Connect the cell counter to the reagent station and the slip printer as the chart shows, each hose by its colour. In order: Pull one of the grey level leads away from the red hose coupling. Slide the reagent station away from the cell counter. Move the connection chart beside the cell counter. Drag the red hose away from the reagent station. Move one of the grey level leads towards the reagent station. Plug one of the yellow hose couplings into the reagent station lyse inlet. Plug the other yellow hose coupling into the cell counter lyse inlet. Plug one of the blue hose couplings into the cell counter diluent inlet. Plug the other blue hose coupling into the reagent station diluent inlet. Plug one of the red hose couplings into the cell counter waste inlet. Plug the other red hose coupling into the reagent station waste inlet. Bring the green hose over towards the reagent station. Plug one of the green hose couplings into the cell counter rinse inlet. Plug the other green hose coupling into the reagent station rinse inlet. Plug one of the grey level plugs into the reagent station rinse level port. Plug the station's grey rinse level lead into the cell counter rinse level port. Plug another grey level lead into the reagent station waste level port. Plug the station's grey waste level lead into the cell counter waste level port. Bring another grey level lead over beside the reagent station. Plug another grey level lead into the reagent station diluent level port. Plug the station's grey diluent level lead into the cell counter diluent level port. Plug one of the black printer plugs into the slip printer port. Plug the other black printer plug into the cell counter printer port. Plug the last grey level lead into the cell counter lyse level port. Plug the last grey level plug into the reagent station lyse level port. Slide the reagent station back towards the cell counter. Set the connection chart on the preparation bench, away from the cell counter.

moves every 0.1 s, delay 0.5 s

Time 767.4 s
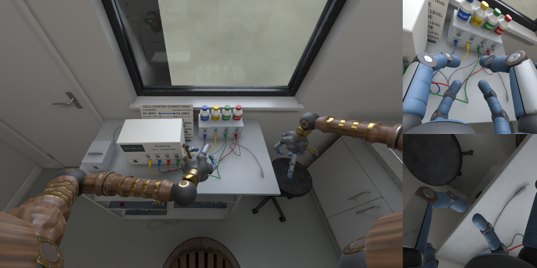C551 R624703378500600500402500521021t500479663i646500657m500521663r357500661e658579296 L502666355522548585539416537056t500538679i537500679m500462679r462500679e383639304 E500550

B477538500
L493497496500500499500 B472545501
B471548501
L500500499 B473546501
B477539500
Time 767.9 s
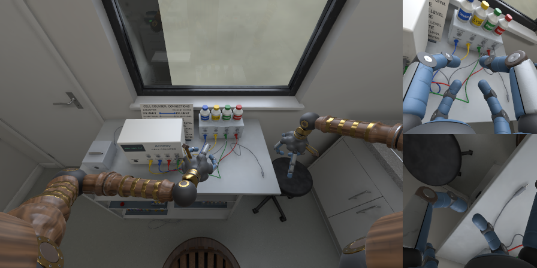C551 R622705378500600499402500521021t500479663i646500657m500521663r357500661e654578293 L501666354522548585539416538056t500538679i537500679m500462679r462500679e379639301 E500550

B483528500
B491514500
hold
hold
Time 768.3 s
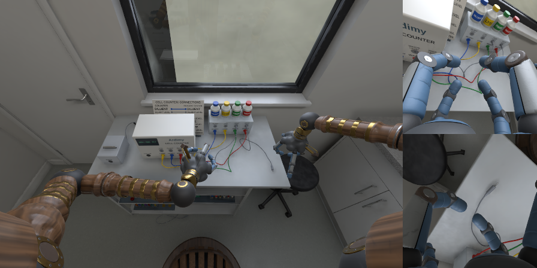C551 R624703379500600500402500521021t500479663i646500657m500521663r357500661e656579295 L502666355522548585538415538056t500538679i537500679m500462679r462500679e382639303 E500550

hold
hold
hold
hold
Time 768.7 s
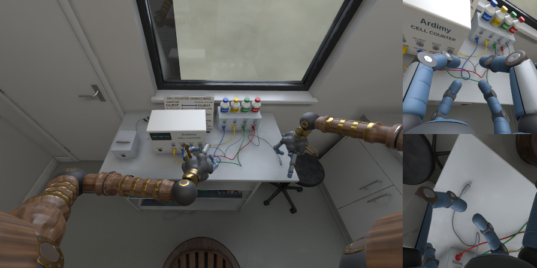C551 R625703379501600500402501521021t500479663i646500657m500521663r357500661e660579297 L504666356522548585538415538056t500538679i537500679m500462679r462500679e386639305 E500550

hold
hold
R500500500
hold
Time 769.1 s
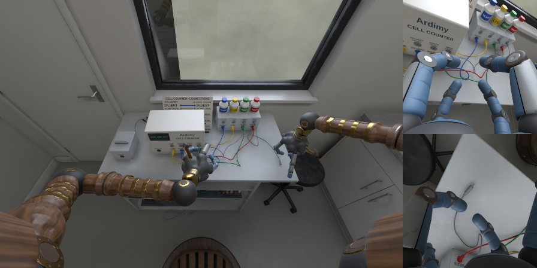C551 R623704378500600500402500521021t500479663i646500657m500521663r357500661e657579295 L502666355522548585539416538056t500538679i537500679m500462679r462500679e382639303 E500550

R499503497
R500510494
R501521492
R503531490
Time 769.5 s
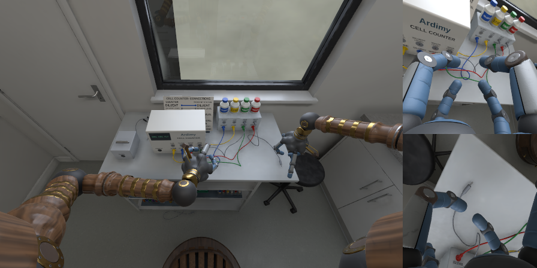C551 R624704379500600500402500521021t500479663i646500657m500521663r357500661e658579296 L503666355522548585538416538056t500538679i537500679m500462679r462500679e384639304 E500550

R503536490e495523501
R502537492e493523503
R500532496e492522504
R499524497
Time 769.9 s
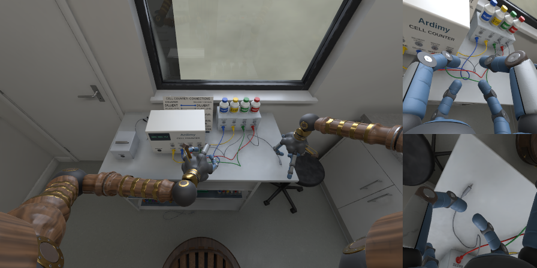C551 R624707377500600499402500521021t500479663i646500657m500521663r357500661e658582295 L502666355522548585538416538056t500538679i537500679m500462679r462500679e383639304 E500550

R499513499
R499504499
hold
hold
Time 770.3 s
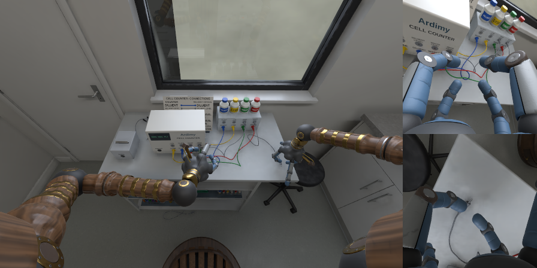C551 R625723374500600499402500521021t500479663i646500657m500521663r357500661e655592295 L502666355522548585538416538056t500538679i537500679m500462679r462500679e383639304 E500550

hold
R498498499
hold
hold
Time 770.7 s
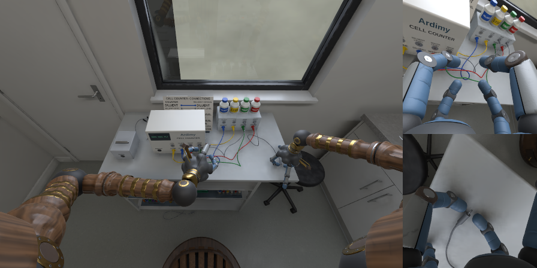C551 R625729374500600500402500521021t500479663i646500657m500521663r357500661e654595296 L502666355522548585538416538056t500538679i537500679m500462679r462500679e383639304 E500550

R499498498
hold
hold
Rt500502500m500498500r497500497
Rt500505500m500495500
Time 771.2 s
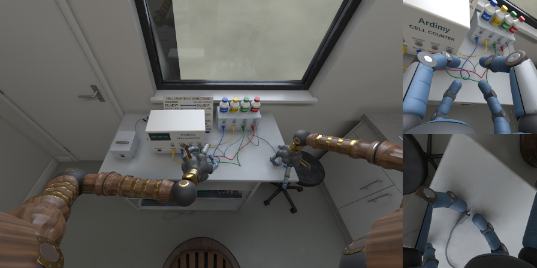C551 R625729374500600500402500521021t500479663i646500657m500521663r357500661e654595296 L502666355522548585538416538056t500538679i537500679m500462679r462500679e383639304 E500550

hold
Rt500505500m500495500r496500496
Rt500505500m500495500
Rt500505500m500495500
Rt500505500m500495500
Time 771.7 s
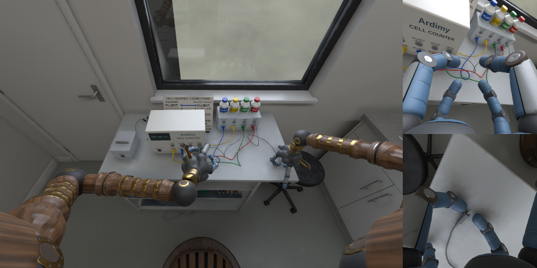C551 R625728373500600500402500521018t500481663i646500657m500519663r358500661e655595295 L502666355522548585538416538056t500538679i537500679m500462679r462500679e383639304 E500550

Rt500505500m500495500
Rt500505500m500495500
Rt500501499m500498498
Rt500501498i498500502m500496496r497500497
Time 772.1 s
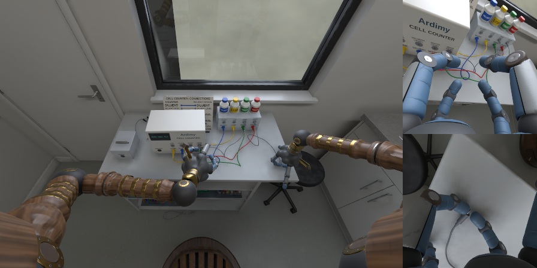C551 R625728373500600500402500521006t500488663i646500657m500513663r359500662e655595295 L502666355522548585538416538056t500538679i537500679m500462679r462500679e383639304 E500550

Rt500503498i497500503m500494496r498500499
Rt500504498i496500504r499500499
Ri495500504m500494497r501500500
Rt500504497i494500505m500493495r504500503
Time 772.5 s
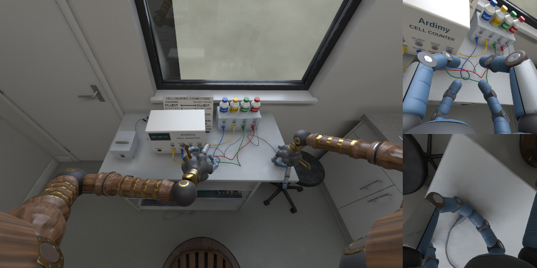C551 R625728373500600500402500521000t500492663i646500657m500509663r359500662e655595295 L502666355522548585538416538056t500538679i537500679m500462679r462500679e383639304 E500550

R499498499t500505496i495500504m500492494r508500506
R499495499i497500502r508500506
R499490499t500506495i497500502m500491493r508500506
R499486499i498500501m500490492r508500505
